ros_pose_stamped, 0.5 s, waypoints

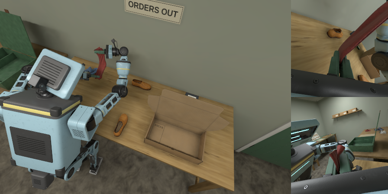R 571 -142 414, -31 95 6, 95 31 1, 4. L 555 -111 156, 30 -92 -24, -72 -38 58, 4. Base. Camera -269 -641 1071, 60 6 -79, 19 -98 6
right_pose: {position: {x: 0.5708, y: -0.1419, z: 0.4140}, orientation: {x: -0.399, y: -0.556, z: -0.429, w: 0.590}}
right_gripper: {position: 0.0042}
left_pose: {position: {x: 0.5555, y: -0.1113, z: 0.1556}, orientation: {x: 0.750, y: -0.239, z: 0.358, w: 0.502}}
left_gripper: {position: 0.0040}
base: {forward: 0.0000, left: 0.0000, turn_left: 0.000}

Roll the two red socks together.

right_pose: {position: {x: 0.5732, y: -0.1382, z: 0.4070}, orientation: {x: -0.398, y: -0.557, z: -0.429, w: 0.589}}
right_gripper: {position: 0.0003}
left_pose: {position: {x: 0.5555, y: -0.1100, z: 0.1547}, orientation: {x: 0.780, y: 0.119, z: 0.094, w: 0.607}}
left_gripper: {position: 0.0001}
